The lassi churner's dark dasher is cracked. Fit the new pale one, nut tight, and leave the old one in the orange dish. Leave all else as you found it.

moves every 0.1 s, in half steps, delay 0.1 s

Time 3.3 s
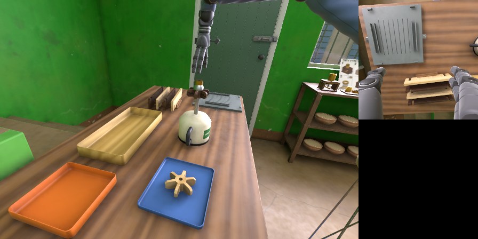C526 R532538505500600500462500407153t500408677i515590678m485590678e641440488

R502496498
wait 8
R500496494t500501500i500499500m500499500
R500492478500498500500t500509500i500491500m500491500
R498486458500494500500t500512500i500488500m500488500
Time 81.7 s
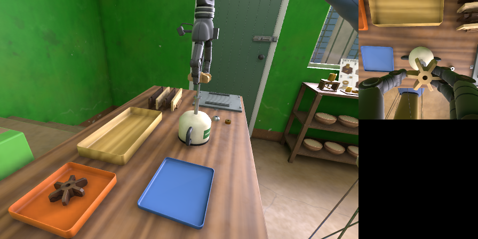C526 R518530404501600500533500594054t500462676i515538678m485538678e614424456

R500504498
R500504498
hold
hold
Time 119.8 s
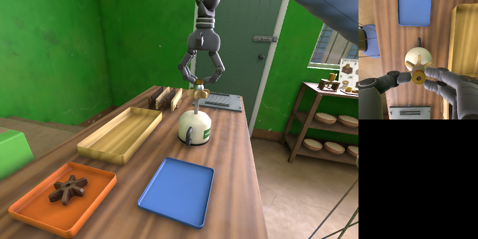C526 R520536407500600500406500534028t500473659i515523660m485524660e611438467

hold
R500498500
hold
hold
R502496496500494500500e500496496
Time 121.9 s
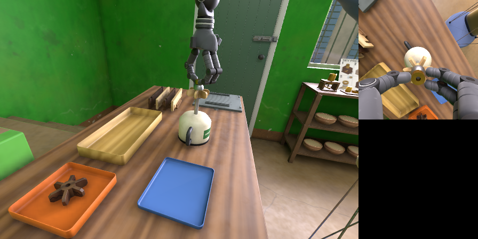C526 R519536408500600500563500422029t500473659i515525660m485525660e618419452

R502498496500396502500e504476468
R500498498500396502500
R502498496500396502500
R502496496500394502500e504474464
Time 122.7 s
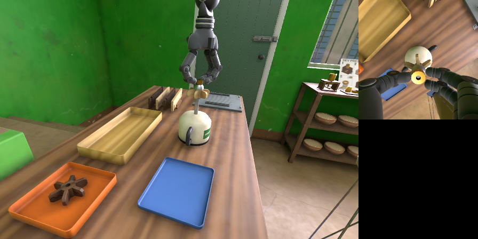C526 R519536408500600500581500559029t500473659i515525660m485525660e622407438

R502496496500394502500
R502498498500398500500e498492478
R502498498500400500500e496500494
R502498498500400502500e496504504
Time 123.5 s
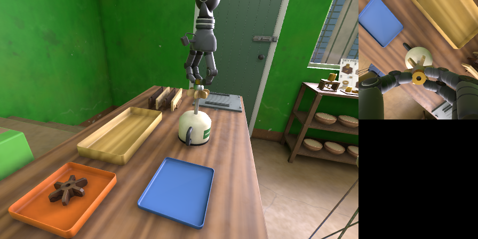C526 R520536408500600500448500585022t500477659i515521660m485521660e623402429

R500498498500468500500i500495500m500495500
Rt500501498i500499499m500499499
Rt500506497i500498498m500498498
Rt500509496i500496498m500497498e494508510
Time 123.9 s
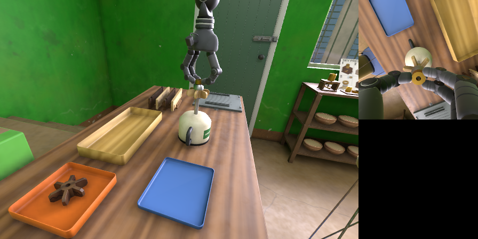C526 R519536408500600500430500571020t500476659i515518660m485518660e623402429

R502496496500530500500i500496498m500496498e488530552
R500496498500572500500t500508497i500494498m500494498e482550580
R500496500500598500500
R500496500502604498500
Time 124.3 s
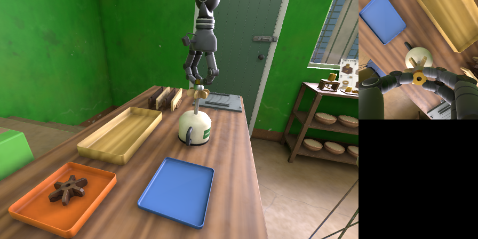C526 R519537408500600499456500590017t500479658i515518660m485518659e622407438

R502496498500606498500
R502496498500606500500
R502496500500606500500
R502496500500606498500e486530528
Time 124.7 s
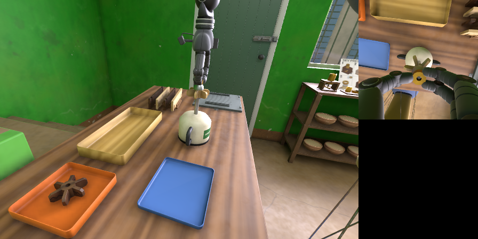C526 R519537407499600500530500595017t500479659i515518660m485518660e620414447

R502496500500604498500
R504496498502606498500
R504496500500606498500
R504496498500604500500e488530526
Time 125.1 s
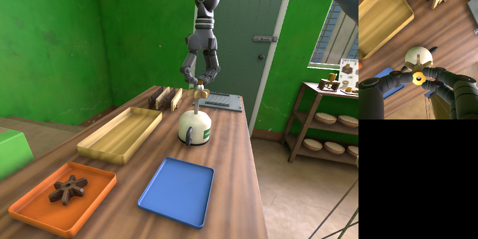C526 R519537408500600500587500549017t500478659i515517660m485518660e617420453

R504496498500606500500
R504494498502606498500
R504496498500604498500e486528518
R504496498500604500500
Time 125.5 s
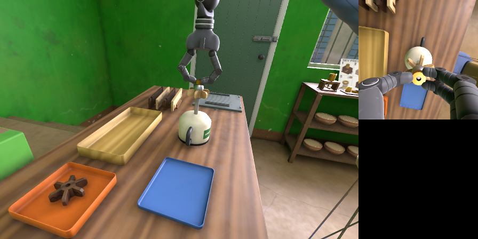C526 R519537408500600500597500475017t500478659i515517660m485518660e615426458

R504494498500602500500
R504494498500602498500e488528516
R504496496500600498500
R504496496500600498500e488524514
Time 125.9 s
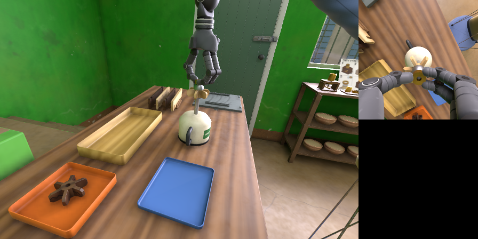C526 R519537408500600500555500416017t500478659i515518660m485518660e613431462

R504494496500600500500
R504494496500602500500
R504496496500602500500m500494496e490526514
R502496496500600498500
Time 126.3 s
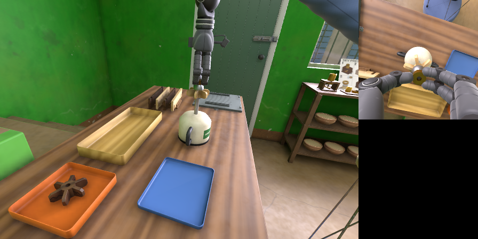C526 R519537408500600500485500401017t500479658i515518660m485519660e612436466

R502494496500598498500e490520508
R502496496500596500500e500498498
R500496496500594500500e504490494
R500494496500594500500
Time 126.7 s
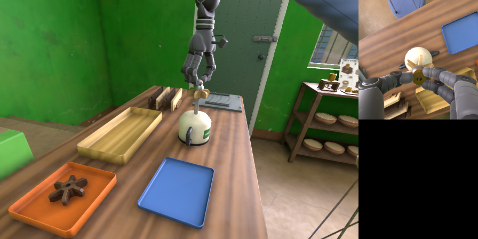C526 R520537408500600500425500434017t500479658i515518660m485519660e611438467

R500494496500598500500e492520510
R500494498500598500500t500504498i500496498m500496498e496506504
R500494498500596500500t500501500i500499500m500499500e502490494
R500494498500590500500t500499500i500501500m500501500
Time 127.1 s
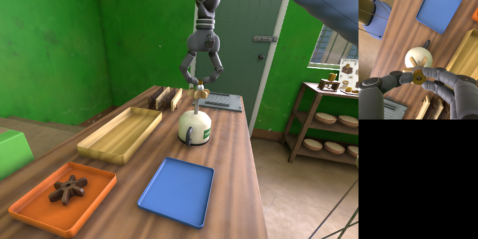C526 R520537408500600500400500498017t500479659i515518660m485518660e610439467

R500494498500562500500t500498500i500503500m500503500e498506502
R500496500500528500500t500497499i500504499m500504499
Rt500496499i500506499m500505499
Rt500496499i500506499m500504500
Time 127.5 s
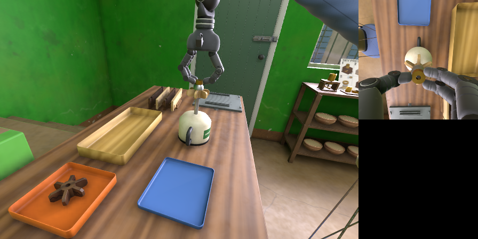C526 R519537408500600500406500534023t500476659i515521660m485521660e611438467

Rt500498500i500504500
R500498496500484500500i500501500e502490494
R502498496500446500500t500501500e508476486
R502496496500414500500t500501500
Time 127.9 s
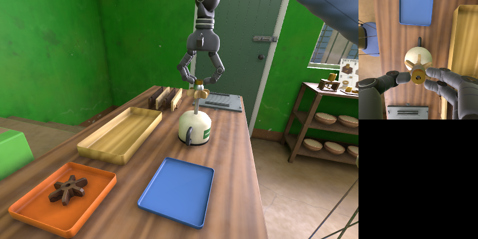C526 R519537408500600500404500527030t500473658i515526660m485524660e611437466

R502498498500402502500e508480488
R500498498500400502500
R502498498500400500500e506480486
R502496498500402500500
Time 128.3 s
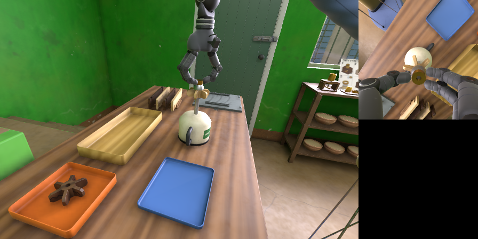C526 R520537408500600500410500457029t500473658i515525660m485524660e613432463

R500496496500400502500e508478484
R500498496500398502500
R502496496500396502500e506476480
R502498498500396500500
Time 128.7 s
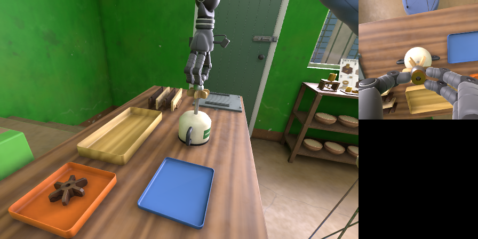C526 R519537408500600500461500408029t500473658i515525660m485524660e615427459

R500496498500396500500e506474476
R500498498500396502500
R500496498500394502500e508474474
R502496498500394502500
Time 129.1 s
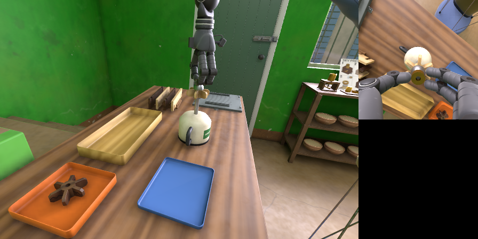C526 R519537408500600500535500406029t500473658i515525660m485524660e617421454

R502496496500396502500e506474472
R502498496500396502500
R502498496500396502500
R502498498500396500500e506474466
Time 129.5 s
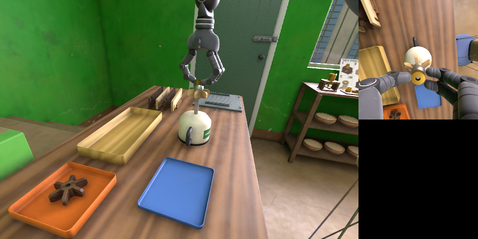C526 R519537408500600500590500457029t500473658i515525660m485524660e619415448

R502498498500396500500
R500496496500396502500
R502496496500396502500e506476464
R502496498500396502500
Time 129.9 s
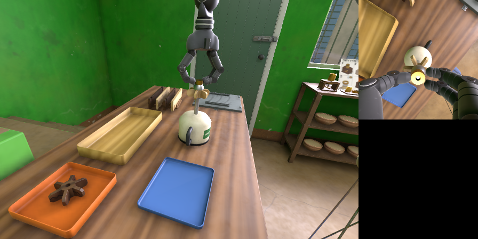C526 R519537408500600500595500531029t500473658i515525660m485524660e620409441

R500496496500394502500
R500498496500392502500e502476458
R502498498500394502500
R502498498500398500500e500494484
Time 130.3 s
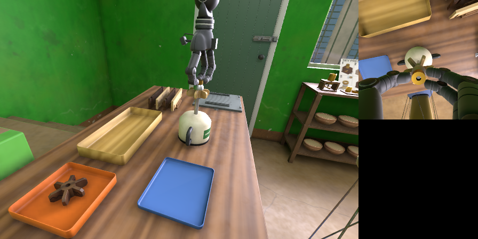C526 R519537408500600500547500588029t500473658i515525660m485524660e622403432

R502496498500400500500e496506504
R502498498500402500500e496506508
R502498498500400502500t500505500i500495500m500495500e496502504
R502498496500400502500e496504502
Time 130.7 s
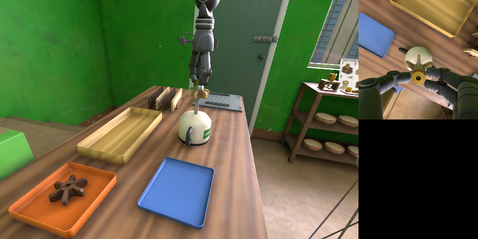C526 R520537408500600500476500597029t500473658i515525660m485524660e623402430

R502496496500408500500m500495500e496504502
R500498496500440500500t500498500i500495500m500495500
R500498498i500495500m500501500
Rm500501500
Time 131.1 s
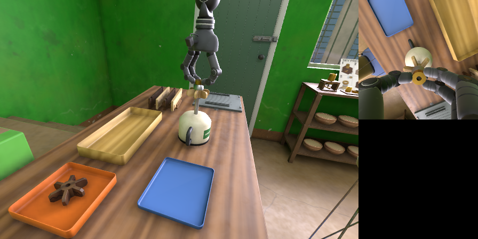C526 R519537408500600500430500571021t500476659i515520660m485519660e623402429

Rt500502499i500500499m500499499
R502498496500508500500t500505498i500498498m500496498e492512516
R502498496500542500500e486538562
R502496498500580500500m500495499e482552578
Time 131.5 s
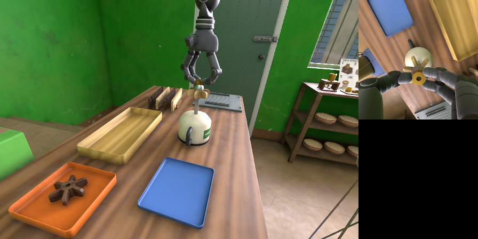C526 R519537408500600500433500575020t500477658i515519660m485520660e623402430

R502496500500600498500t500503499i500496499m500494498
R502496498500606498500t500504498i500496498
R502496496500606498500t500506498
R502496498502604500500t500506497i500495497m500495497
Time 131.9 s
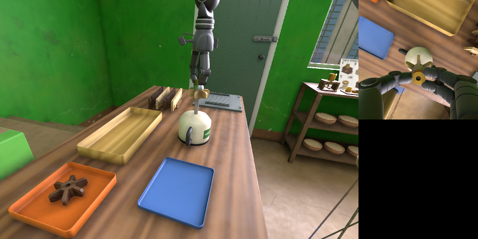C526 R519537408500600500499500600019t500477658i515518660m485518660e620411443

R502496498502604500500t500506497e486530530
R502496498500604500500t500508497i500493498m500493497
R502496498500604500500e486532530
R502496498500604498500
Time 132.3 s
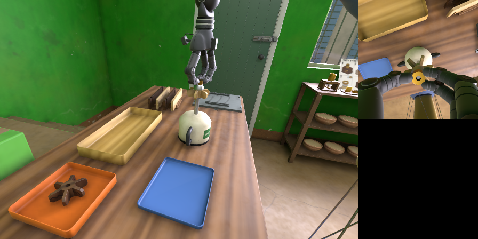C526 R519537408500600500567500574019t500477658i515518660m485518660e618417451

R502498498500604498500e486530524
R502498498500604500500
R502498498500606500500
R502498498500604500500e488532526
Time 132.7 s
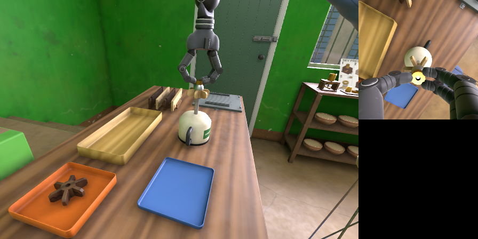C526 R519537408500600500600500507018t500477659i515517660m485517660e616423456

R502498498500604500500
R502498498500604500500e488528520
R502498498500602500500
R502498498500600500500
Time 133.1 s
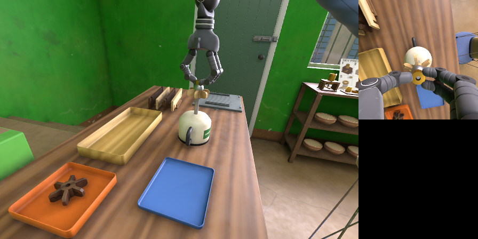C526 R519537408500600500578500437018t500477659i515517660m485517660e614429461

R502498498500600500500e490528518
R502498500500600500500
R502498498500600498500
R502498498500600498500e490524512
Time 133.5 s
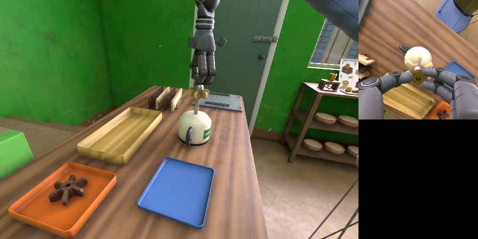C526 R519537408500600500516500401018t500477659i515518660m485518660e612434464

R502498498502600500500
R504498498502600500500
R502498498500598500500e490524512
R502498498500594498500e498498498
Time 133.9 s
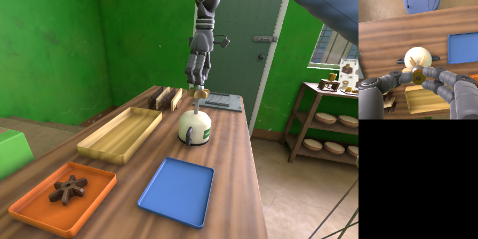C526 R519537408500600500447500415018t500478658i515518661m485518661e611439467

R502498498500594498500e502488492
R502498498502596498500
R502498498502598500500i500493496e492518508
R502498498500598500500t500503498i500496498m500496498e496510504
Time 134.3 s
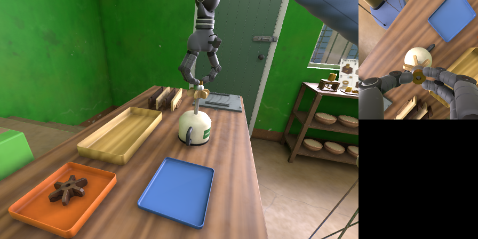C526 R519537408500600500405500469018t500478659i515518661m485518660e611439467

R502498498500594500500t500499500i500500501m500501500e502490494
R502498498500584498500t500498500i500502500m500502500
R502498498500552498500t500497500i500503500m500503500
Rt500496500i500504500m500504500
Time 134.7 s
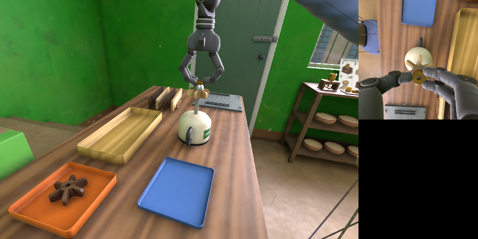C526 R520537408500600500405500531021t500476659i515520661m485520661e611439467

Rt500496500i500506500m500506500
Rt500499500i500505499m500504500
Ri500503499
hold
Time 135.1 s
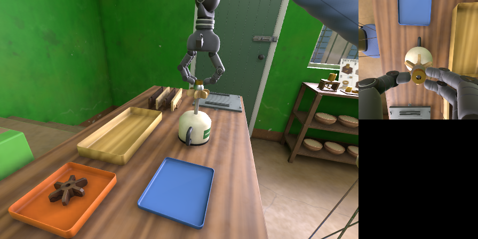C526 R520537408500600500406500534030t500473659i515525661m485524661e610439467

R500496496e500496496
Ri500499500
R500496496
hold
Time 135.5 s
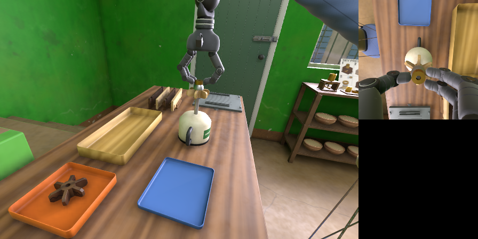C526 R519537408500600500406500534029t500473659i515525660m485525661e611438467

hold
R502498496500494500500
R502498496500460500500e506480488
R502498496500424502500
R502496496500404502500e510474484
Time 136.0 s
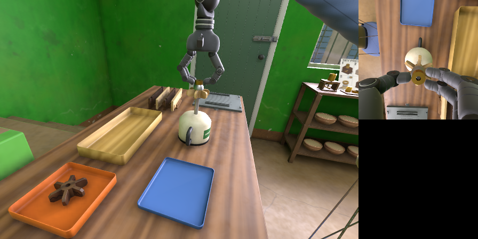C526 R519537408501600500403501523029t500473659i515525660m485525661e611437466

R502496498500400502500
R500496500500400502500e506478484
R500498498500400502500
R500498496500400500500
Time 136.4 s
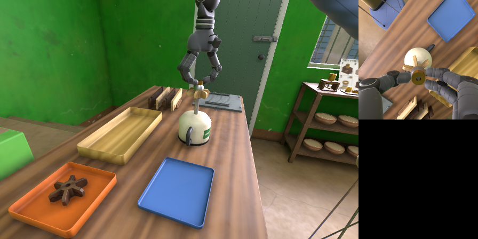C526 R519537408500600500411500454029t500473659i515525660m485525661e613431462

R502498496502398500500e504478480
R500496498500398502500
R502496498500396502500e510474480
R502498498500396502500
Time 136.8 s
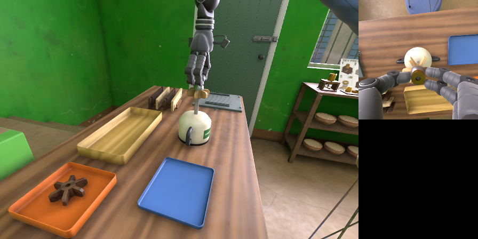C526 R519537407500600500465500406029t500473659i515525660m485525661e615426458

R500496496500396502500e506472474
R500498496500396500500
R500496496500396500500
R502498498500396502500e508476474
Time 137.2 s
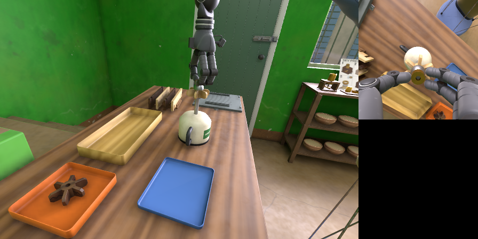C526 R519537408500600500539500408029t500473659i515525660m485525661e617420453

R502496498500396502500
R502496496500396502500
R502498496500396502500e506476468
R502498496500396502500
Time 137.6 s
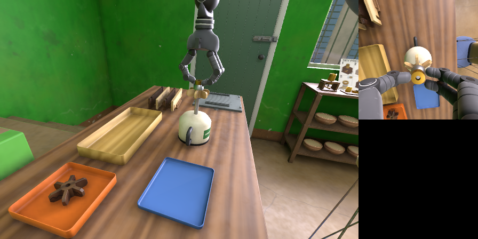C526 R519537408500600500592500460029t500473659i515525660m485525661e619414447

R500496498500396502500
R500496498500394502500e504474462
R502498498500392500500
R502496496500392502500
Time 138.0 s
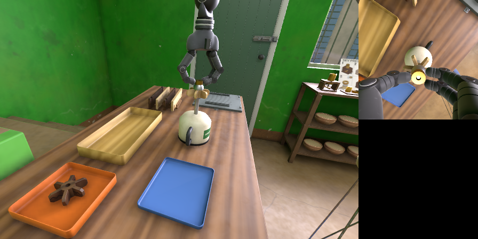C526 R519537408500600500594500535029t500473659i515525660m485525661e621408439

R500498496500392502500e504478460
R502498498500394502500
R502498496500396500500e498492480
R502496498500400500500e496502502
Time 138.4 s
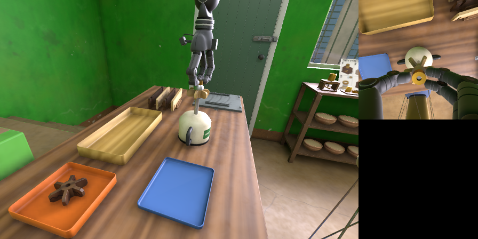C526 R519537408500600500542500591029t500473659i515525660m485525661e622402429

R502498500500402500500e496506508
R502498498500400502500t500505500i500495500m500494500e496504504
R502498496500400502500e496504502
R502496496500404500500i500495500e494504502
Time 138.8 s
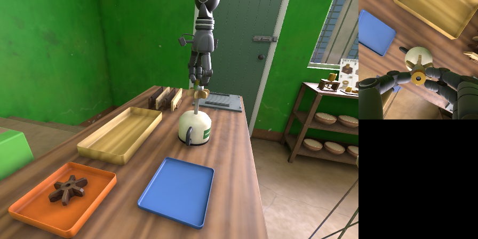C526 R519537408500600500471500596028t500474659i515524660m485524661e623402429

R502498496500432500500t500499500i500495500m500494500
R500498498500472500500i500495500m500500499
R500498496500494500500t500500499i500499500m500499499
Rt500504498i500499499m500497498
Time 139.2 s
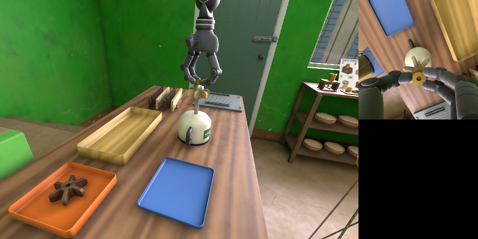C526 R519537408500600500430500571021t500476659i515519660m485519661e623402429

R502498496500504500500t500507497i500497498m500495498e494510510
R500498496500538500500t500508496i500495497m500493497e486538560
R500496496500582500500e473580618
R500496500500606500500t500507497i500494497m500491497e463608640
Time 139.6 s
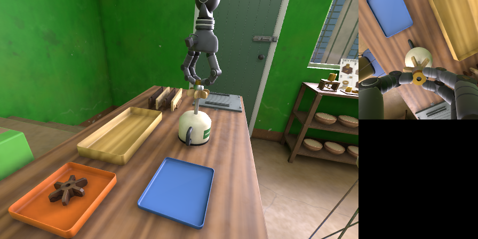C526 R519537407500600500437500577018t500479658i515518660m485519660e622404433

R500496500500608498500e467596602
R502494498500608498500
R502494496502608498500
R502494496502606498500
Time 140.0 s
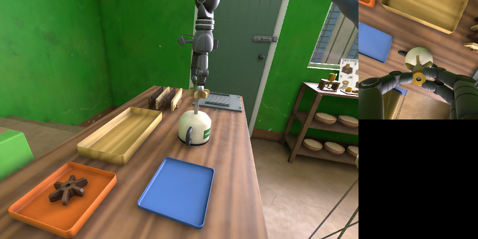C526 R519537407500600499497501600017t500478658i515517660m485518660e617422455

R502496498500604498500
R504496498500604500500e488528522
R504496498500604500500
R504494498500602500500e490524516
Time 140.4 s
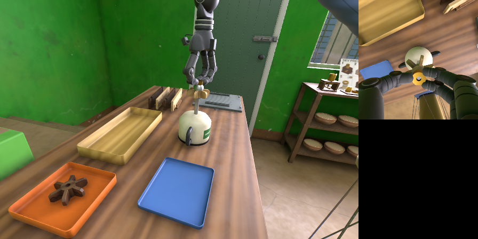C526 R519537408500600500574500568017t500478658i515517660m485518660e614428460

R504494496500586500500e496502498
R504494496502566498500e500490488
R504494496502558498500
R502494496500556500500
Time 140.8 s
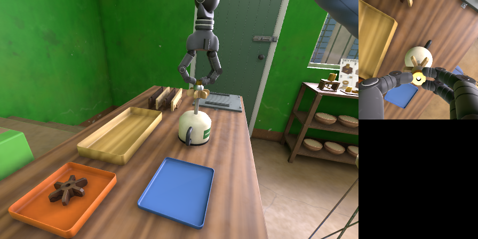C526 R519537408500600500599500513017t500478658i515517660m485518660e614429460

R504494496500556500500e494512510
R504494496500554500500
R502494494502554500500e498492492
R502494494502556500500e502486486
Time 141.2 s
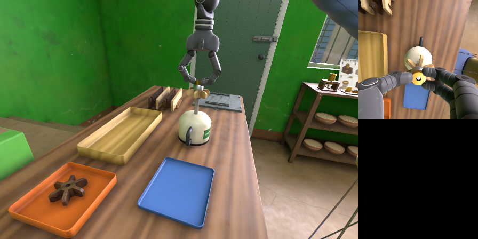C526 R519537408500600500596500473017t500478658i515517660m485518660e613431462

R502494494500556500500
R502494496500556500500
R502494496500556500500e492514506
R502494494500556498500e496498494
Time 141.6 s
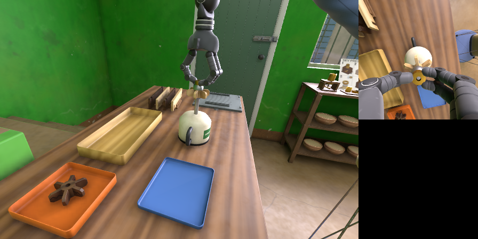C526 R519538408500600500578500437017t500478658i515517660m485518661e614431462

R502494494500554498500t500506498m500493497e500486486
R502494494502554500500t500507497i500495496
R502494494502556500500e496506502
R502494496500556500500
